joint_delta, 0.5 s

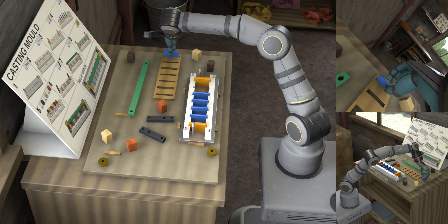R joints 54 33 44 70 -60 79 84, 488 -306 50, 0 0 -100, -2 -100 0, 13, tips 13 26 104, 20 52 105, 5 52 105. Torso joints 359. Base. Camera 360 1114 1112, 7 -72 -69, -100 -9 -1

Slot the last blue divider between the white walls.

R498502496507499497512492t500505500i500496500m500495500 B500500500
